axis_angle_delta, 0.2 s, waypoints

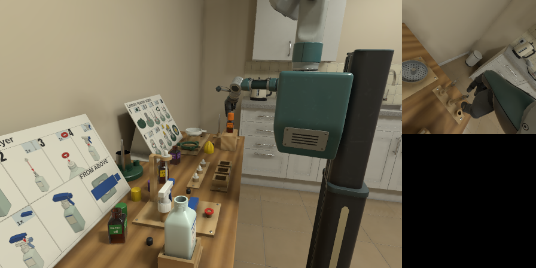R 434 -653 147, 1 0 -100, 48 -87 1, 15, tips 15 26 124, 15 68 125, 7 44 74, -10 40 66, -21 39 60. Base. Camera 73 730 420, 35 -90 -27, -93 -37 3

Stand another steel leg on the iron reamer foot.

position: 0.1 0.0 -1.9; rotation: 0.93 0.34 0.14 0.1; gripper: 0.9; thumb: 0.0 0.4 0.0; index: 0.0 -0.4 0.0; middle: 0.0 0.0 0.0; ring: 0.0 0.0 -0.1; little: 0.0 0.0 -0.1
base: 0.0 0.0 0.0
